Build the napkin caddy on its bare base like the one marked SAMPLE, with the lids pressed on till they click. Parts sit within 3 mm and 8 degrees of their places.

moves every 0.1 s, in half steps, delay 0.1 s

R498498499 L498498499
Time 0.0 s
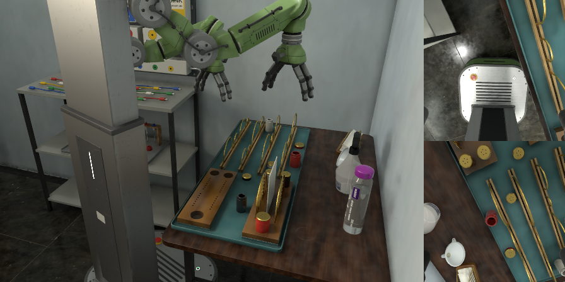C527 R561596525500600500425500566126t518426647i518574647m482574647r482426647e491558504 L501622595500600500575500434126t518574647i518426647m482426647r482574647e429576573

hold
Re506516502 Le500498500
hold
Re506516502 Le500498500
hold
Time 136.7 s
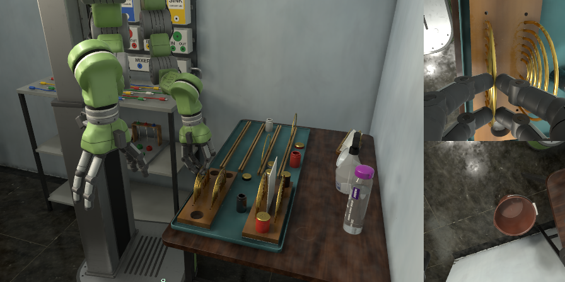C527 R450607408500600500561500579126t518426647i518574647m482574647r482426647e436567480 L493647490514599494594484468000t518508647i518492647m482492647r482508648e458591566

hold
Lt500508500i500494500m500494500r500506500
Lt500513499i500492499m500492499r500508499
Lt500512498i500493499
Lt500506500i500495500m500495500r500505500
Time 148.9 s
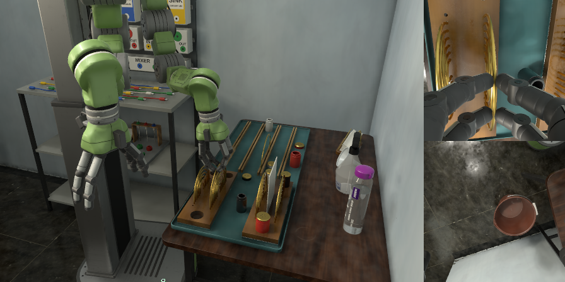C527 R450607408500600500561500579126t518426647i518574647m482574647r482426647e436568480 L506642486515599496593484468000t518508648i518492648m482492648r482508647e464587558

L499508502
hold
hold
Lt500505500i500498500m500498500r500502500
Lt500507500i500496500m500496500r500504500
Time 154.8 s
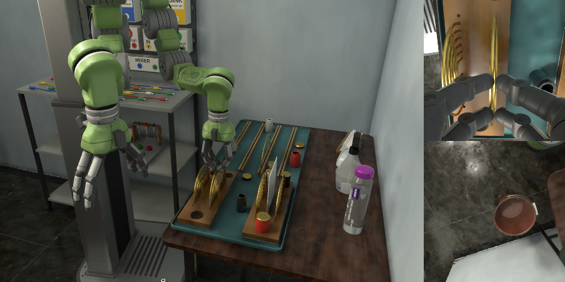C527 R450607408500600500561500579126t518426647i518574647m482574647r482426647e436568480 L506641486500600500595500468000t518508647i518492647m482492647r482508646e470583554

hold
L498490501t500502500i500499500m500498500r500501500
L501480504t500507500i500493500m500493500r500507500
L510472515499500498500m500493500
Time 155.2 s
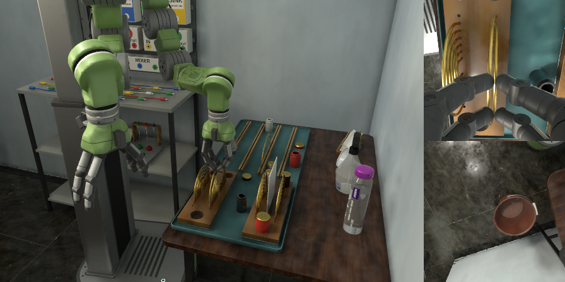C527 R450607408500600500561500579126t518426647i518574647m482574647r482426647e436568480 L506641486500600500595500468000t518508647i518492647m482492647r482508646e470583554

L520468531
L536474554499500498500
L549478573499500496500
L555486581500500494500
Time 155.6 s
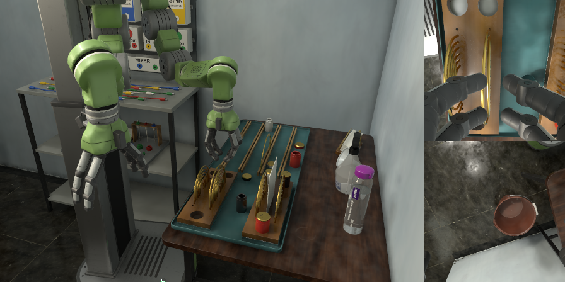C527 R450607408500600501561500579126t518426647i518574647m482574647r482426647e436567480 L511635492502600499595498468014t518515647i518485647m482486647r482515646e470584558

L559492582500500494500
L560496585500500494500
L559498584498500493500
L559502584498500493500
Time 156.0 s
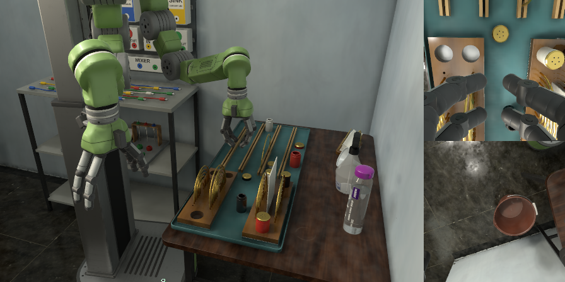C527 R450607408500600501561500579126t518426647i518574647m482574647r482426647e436567480 L524633510506600498594494468014t518515647i518485647m482485647r482515647e471587568

L559504584500500494500
L559508582500500494500
L559512582500500494500
L557516582500500494500
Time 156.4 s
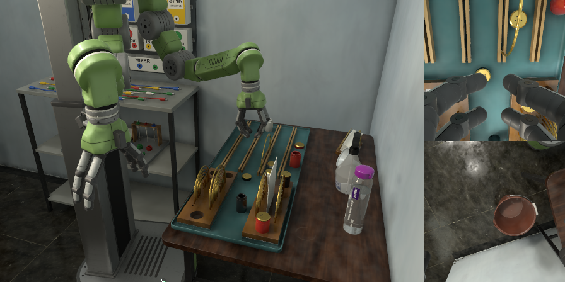C527 R450607408500600501561500579126t518426647i518574647m482574647r482426647e436568480 L537634528510599496594489468014t518515647i518485647m482485647r482515647e471589576

L553522576498500493500
L539530559
L524536538499500496500
L511538518
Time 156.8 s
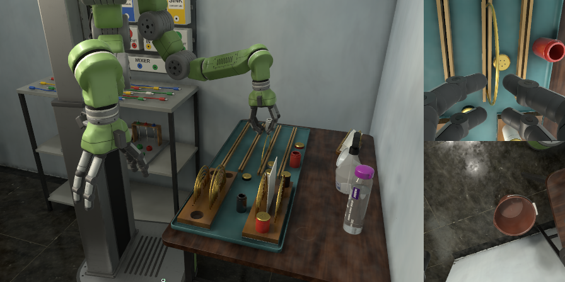C527 R450607408500600500561500579126t518426647i518574647m482574647r482426647e436568480 L549639544513599495594486468014t518515647i518485647m482485647r482515647e473590581

L502536507
L499520502
L498506501
hold
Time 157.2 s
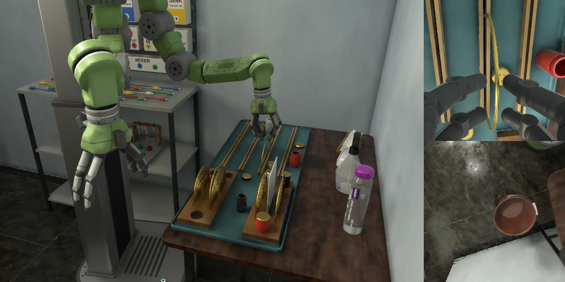C527 R450607408500600500561500579126t518426647i518574647m482574647r482426647e436568480 L551646546514599495593485468014t518515647i518485647m482485647r482515647e472591582

hold
Lt500493500i500507500m500507500r500493500
hold
hold
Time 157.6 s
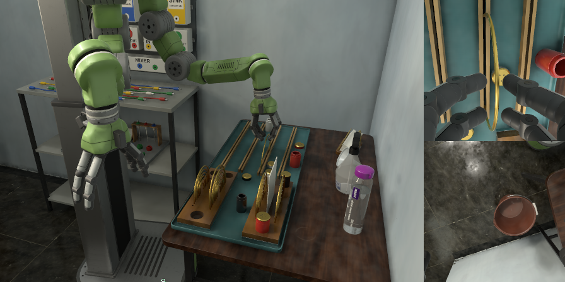C527 R450607408500600500561500579126t518426647i518574647m482574647r482426647e436568480 L551646546515599495593484468012t518514647i518486647m482486647r482514647e472591583

hold
Li500502499r500498500
Lt500498500i500504499m500502499r500497500
Lt500497499i500505498m500503498r500496499
Lt500496499i500506498m500504498r500495499
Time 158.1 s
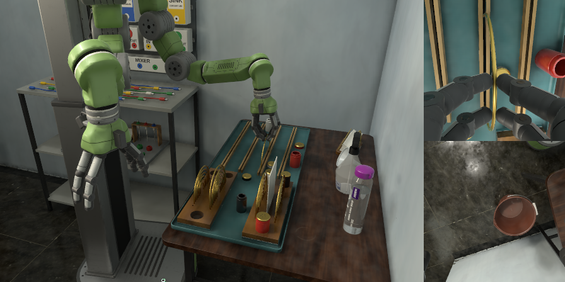C527 R450607408500600500561500579126t518426647i518574647m482574647r482426647e436568480 L551646546515599495593484468002t518509647i518491647m482491647r482509647e472591583

Lt500496498i500506497m500505498r500495498
Lm500505498r500495497
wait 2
L499492502
L498482501
L496470501
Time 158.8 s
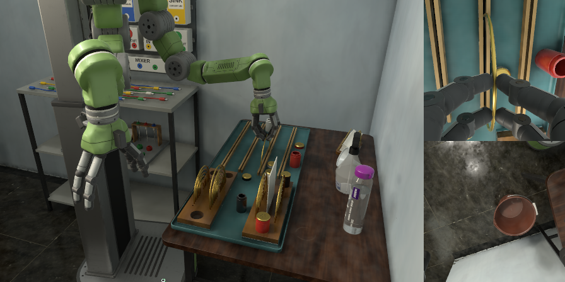C527 R450607408500600500561500579126t518426647i518574647m482574647r482426647e436568480 L551646546515599495593484468000t518508647i518492647m482492646r482508646e472591582

L492458498
L483448493
L469444487
L451444475
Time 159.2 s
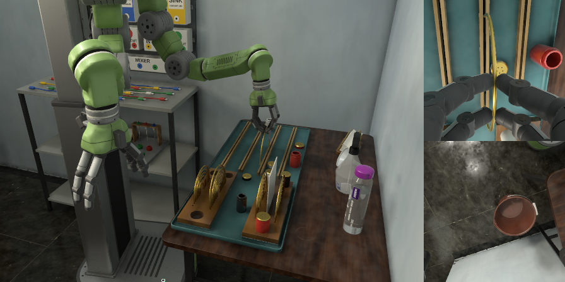C527 R450607408500600500561500579126t518426647i518574647m482574647r482426647e436568480 L549637545515599495593484468000t518508647i518492646m482492646r482508646e471590582

L439444467
L427448458
L421452449
L419456443
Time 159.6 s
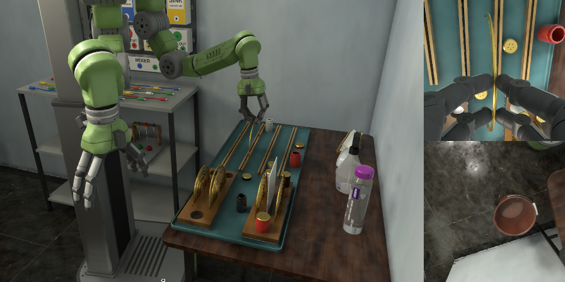C527 R450607408500600500561500579126t518426647i518574647m482574647r482426647e436568480 L536625538516599495593484468000t518508647i518492646m482492646r482508646e466589582

L419462436
L422466431
L425470428
L427478422
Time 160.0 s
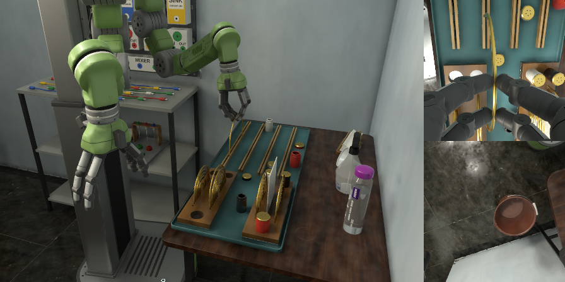C527 R450607408500600500561500579126t518426647i518574647m482574647r482426647e436568480 L519617524516599495593484468000t518508647i518492646m482492646r482508646e462587579

L431486417
L437498417
L443512418
L453530426
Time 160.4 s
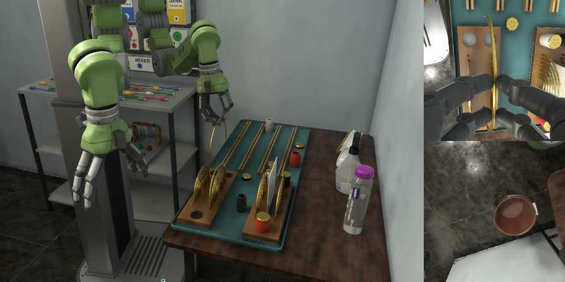C527 R450607408500600500561500579126t518426647i518574647m482574647r482426647e436568480 L505614506515599495593484468000t518508647i518492646m482492646r482508646e461585570

L462550437
L474568455
L485576473
L493572489
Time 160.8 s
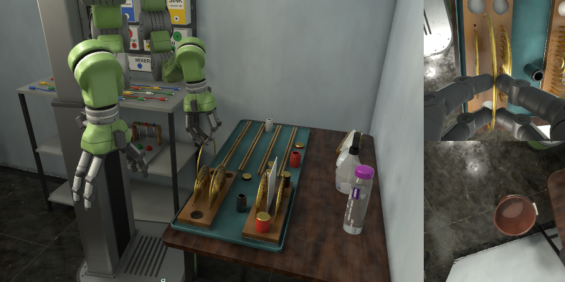C527 R450607408500600500561500579126t518426647i518574647m482574647r482426647e436568480 L496624491515599496593484468000t518508647i518492646m482492646r482508646e460587562

L497562497
L499540502
L499522504
L499510502
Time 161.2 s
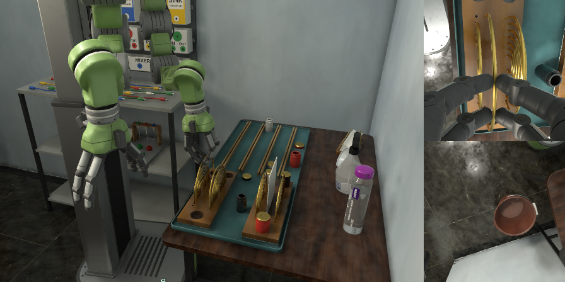C527 R450607408500600500561500579126t518426647i518574647m482574647r482426647e436568480 L495638489515599495593485468000t518508647i518492646m482492646r482508646e459590563

hold
hold
hold
L496498505
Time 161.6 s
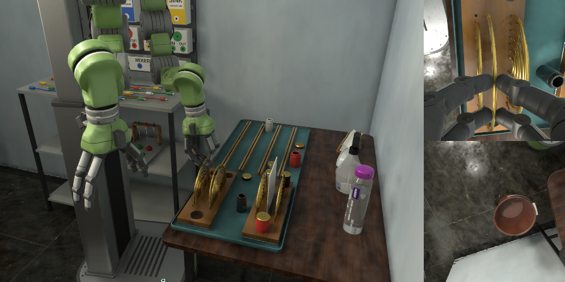C527 R450607408500600501561500579126t518426647i518574647m482574647r482426647e436568480 L495639489515599495593484468000t518508647i518492646m482492646r482508646e459590564

L494500507
L489500507500498500500
L487500509
L489500507
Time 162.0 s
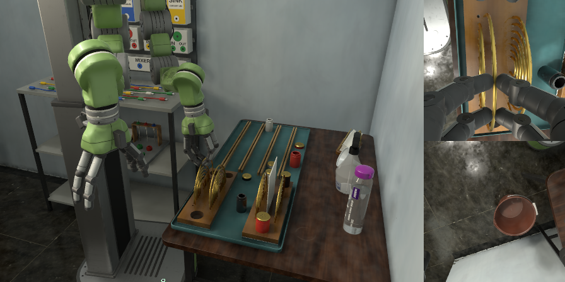C527 R450607408500600500561500579126t518426647i518574647m482574647r482426647e436568480 L494639490515599495594484468000t518508647i518492646m482492646r482508646e459590565

L492500506
L494498505
hold
hold
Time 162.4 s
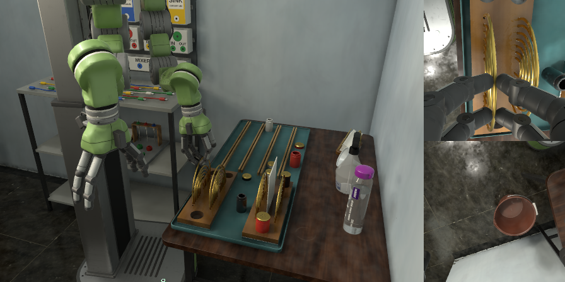C527 R450607408500600500561500579126t518426647i518574647m482574647r482426647e436568480 L493639491515599495594484469000t518508647i518492646m482492646r482508646e458591566

hold
L498502499
L498504499
L498504499
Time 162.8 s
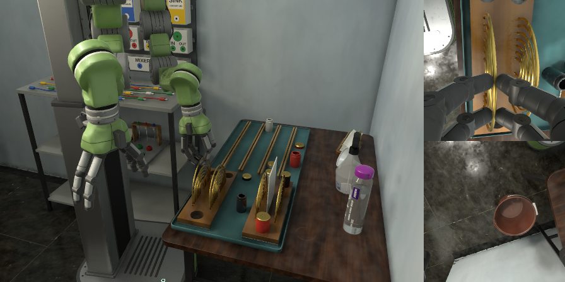C527 R450607408500600500561500579126t518426647i518574647m482574647r482426647e436568480 L493640491515599495594484469000t518508647i518492646m482492646r482508646e458591566

L498504499
L498504499
L499504502
hold
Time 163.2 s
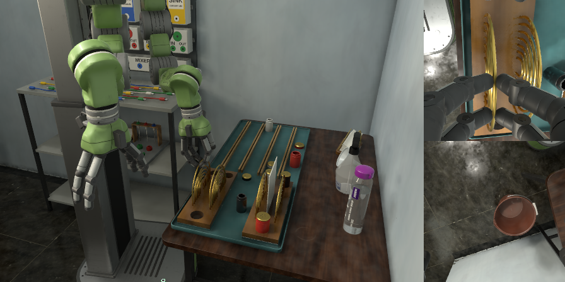C527 R450607408500600500561500579126t518426647i518574647m482574647r482426647e436568480 L493641490515599495594484469000t518508647i518492646m482492646r482508646e458591565

hold
hold
L499502502
L499508502
L500512500
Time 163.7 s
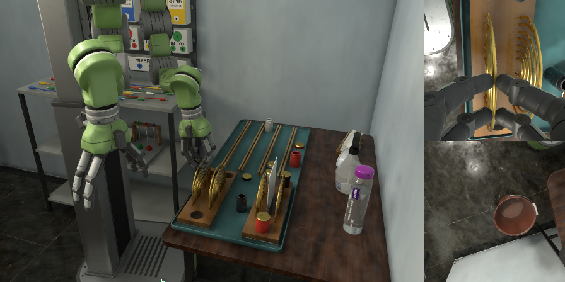C527 R450607408500600500561500579126t518426647i518574647m482574647r482426647e436568480 L493642490515599495594484469000t518508647i518492646m482492646r482508646e458591566

L500512500
L499508502
hold
hold
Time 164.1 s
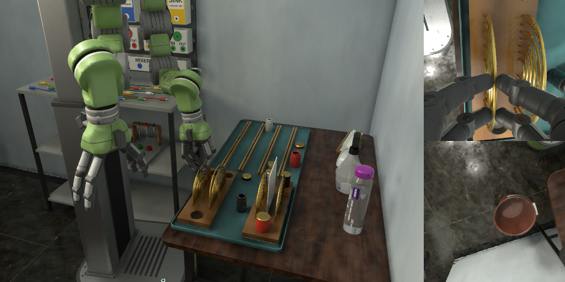C527 R450607408500600500561500579126t518426647i518574647m482574647r482426647e436568480 L493644490515599495594484469000t518508647i518492646m482492646r482508646e458591565

hold
Lt500506500i500497500m500497500r500506500
Lt500509500i500496500m500496500r500508500
Lt500511499i500494500m500494500r500507499
Lt500503500i500497500m500497500r500503500
Lt500497500i500500501m500500501r500498500
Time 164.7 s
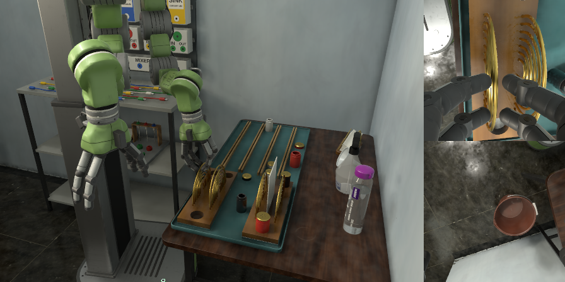C527 R450607408500600500561500579126t518426647i518574647m482574647r482426647e436568480 L493644490515599495594484469012t518516646i518488646m482488646r482514646e458591566

Lt500494500i500502500m500502500r500497501
Lr500497501
hold
Lt500499500
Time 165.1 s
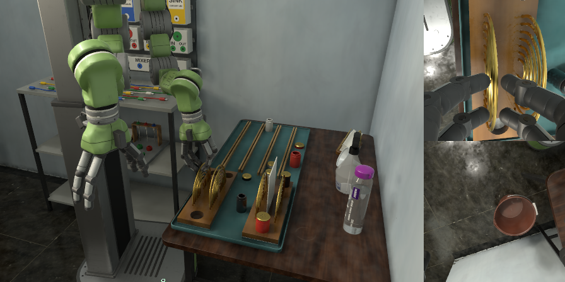C527 R450607408500600500561500579126t518426647i518574647m482574647r482426647e436568480 L493644490515599495594484469008t518512646i518489647m482488647r482512647e458591566

Lr500499500
hold
hold
Lt500505500i500495500m500495500r500505500
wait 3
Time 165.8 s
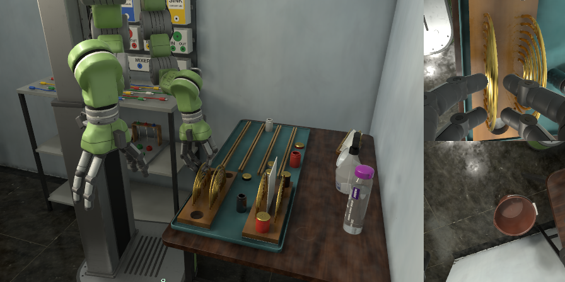C527 R450607408500600500561500579126t518426647i518574647m482574647r482426647e436568480 L493644490515599495594484469015t518516646i518485646m482485646r482515647e458591566

hold
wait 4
L497490503t500506500i500494500m500494500r500506500
L501480504t500510500i500489500m500489500r500511500
L514472510m500490500
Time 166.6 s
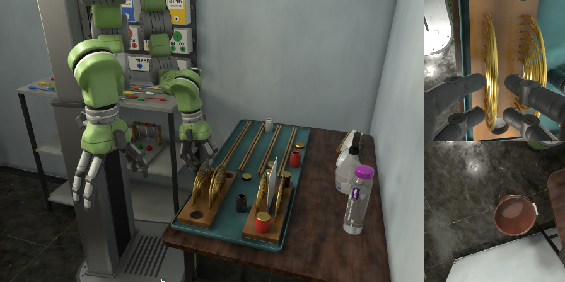C527 R450607408500600500561500579126t518426647i518574647m482574647r482426647e436568480 L493643490515599495594484469019t518518646i518483647m482483647r482517647e458591566

L532464520501500502500
L553462532
L573464542501500504500
L583468550501500504500
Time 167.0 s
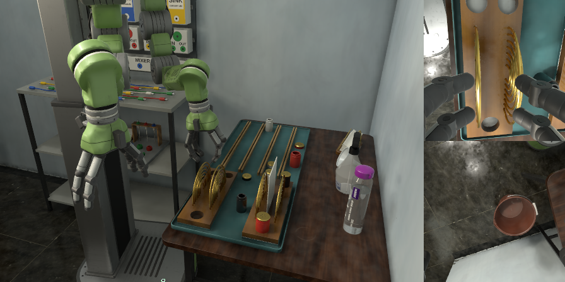C527 R450607408500600501561500579126t518426647i518574647m482574647r482426647e436568480 L500636494514599495594486469037t518526646i518473647m482473647r482527647e460590566

L587470553503500503500
L585474552503500503500
L585476550501500502500
L587478551501500502500
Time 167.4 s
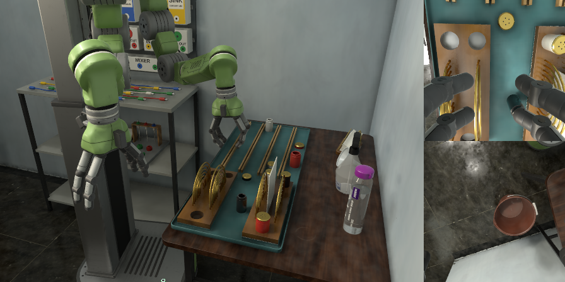C527 R450607408500600500561500579126t518426647i518574647m482574647r482426647e436568480 L518630505510599496594490468038t518526646i518473647m482473647r482527647e468588567

L587478553503500503500
L588480553503500503500
L588484553503500503500
L587484553501500502500
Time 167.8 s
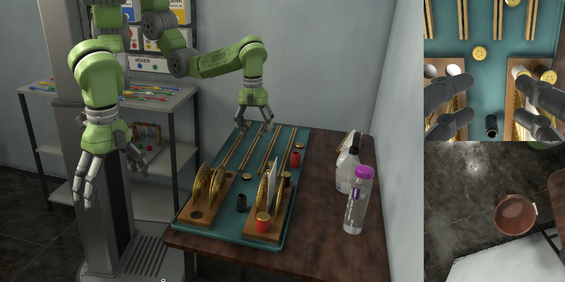C527 R450607408500600500561500579126t518426647i518574647m482574647r482426647e436568480 L538626517506600498594493468038t518526646i518473647m482473647r482527647e478584567

L587484553501500502500
L587488553501500502500
L588492553501500502500
L587496553501500502500
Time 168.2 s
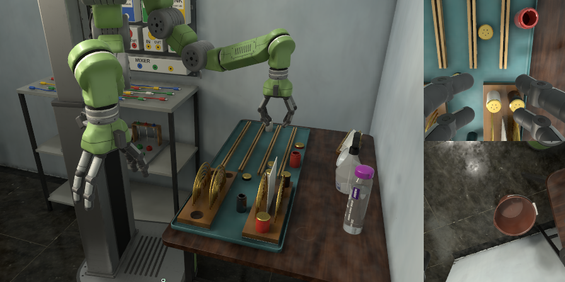C527 R450607408500600500561500579126t518426647i518574647m482574647r482426647e436568480 L557623528503600499595497468038t518526646i518473647m482473647r482527647e491577568

L581500551501500502500
L563508540501500502500
L542516527
L519512514
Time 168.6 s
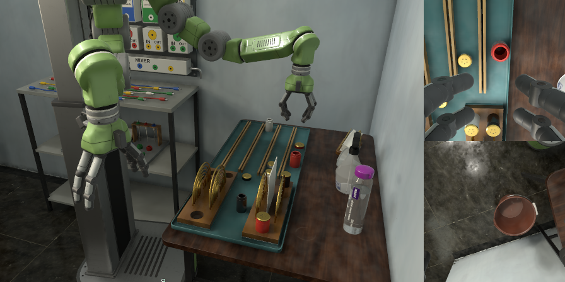C527 R450607408500600500561500579126t518426647i518574647m482574647r482426647e436568480 L575624538499600500595500467038t518526646i518473647m482473647r482527647e504569569

L503502505
hold
hold
L499500502
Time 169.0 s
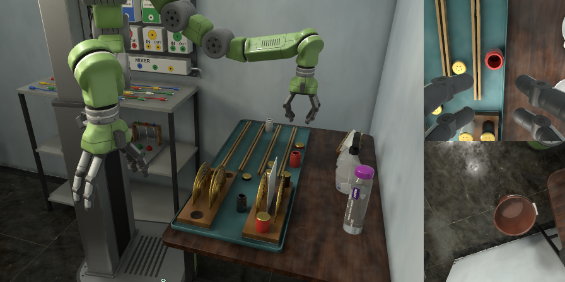C527 R450607408500600500561500579126t518426647i518574647m482574647r482426647e436568480 L577625540500600500595500468038t518526646i518473647m482473647r482527647e506567570

R499506502e500510500 L499508502e502502499
R499520502e500522500 L499520502e502516499
R499534504e499534502 L498534501e502530501
R499544504e499544502 L498544501e500536500
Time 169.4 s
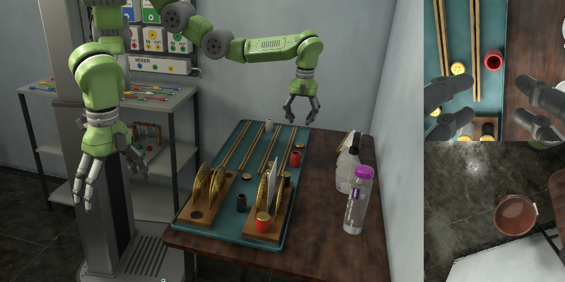C527 R450610408500600500561500579126t518426647i518574647m482574647r482426647e436570480 L578628540500600500595500468038t518526646i518473647m482473647r482527647e506569570

R498542501e500542500 L498542501e502536501
R498536501e500538500 L497536503e502536501
R499534502e500538500 L497534503e502534501
R499534502e500536500 L497534503e502534499
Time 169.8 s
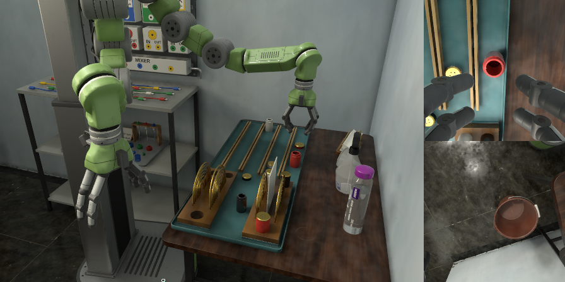C527 R450619408500600500561500579126t518426647i518574647m482574647r482426647e436579480 L578637540500600500595500468038t518526646i518473647m482473647r482527647e506577570

R498530501e500534500 L499532502e502534499
R497532503e500536500 L499532502e502534499
R499534504e499536502 L498534501e502534499
R499534502e500534500 L498532501e502534499
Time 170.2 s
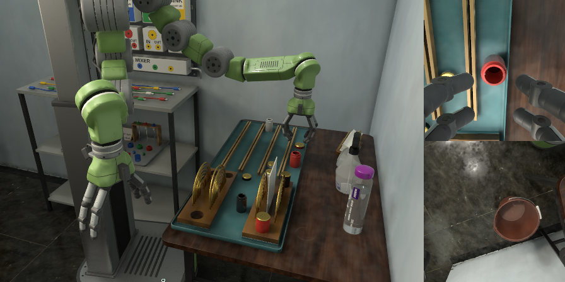C527 R450627408500600500561500579126t518426647i518574647m482574647r482426647e436587480 L578645540500600500595500468038t518526646i518473647m482473647r482527647e506585570

R499534502e500536500 L499534502e502534499
R499534502e500538500 L499534502e502534499
R498530501e500534500 L497530503e502534501
R498518501e501524498 L498518501e502530499
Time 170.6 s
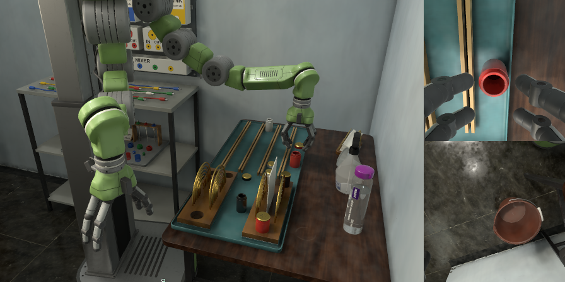C527 R450635408500600500561500579126t518426647i518574647m482574647r482426647e436595480 L578653540500600500595500468038t518526646i518473647m482473647r482527647e506593570

hold
hold
hold
L497500503
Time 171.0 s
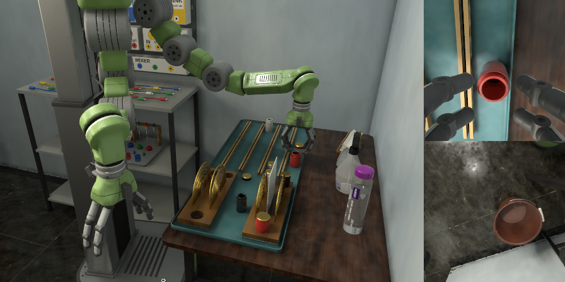C527 R450637408500600500561500579126t518426647i518574647m482574647r482426647e436598480 L578655540500600500595500468038t518526646i518473647m482473647r482527647e506597570

hold
L499502504
L499508504
L499516502
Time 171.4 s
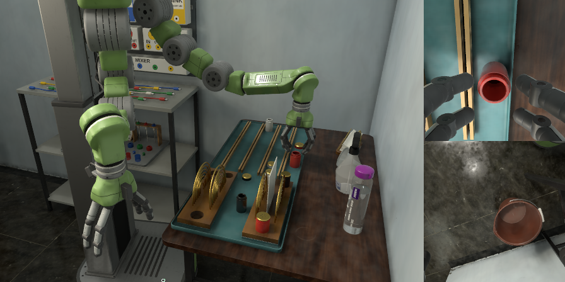C527 R450637408500600500561500579126t518426647i518574647m482574647r482426647e436598480 L578656540500600500595500468038t518526646i518473647m482473647r482527647e506597570

L499522502
L498526501
L498524501
L499516502
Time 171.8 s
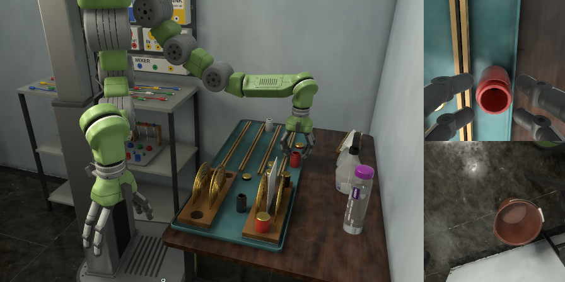C527 R450637408500600500561500579126t518426647i518574647m482574647r482426647e436598480 L578661540500600500595500468038t518526646i518473647m482473647r482527647e506598570

hold
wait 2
Lt500499500i500502500m500502500r500498500
Lt500496500i500505500m500505500r500494500
hold
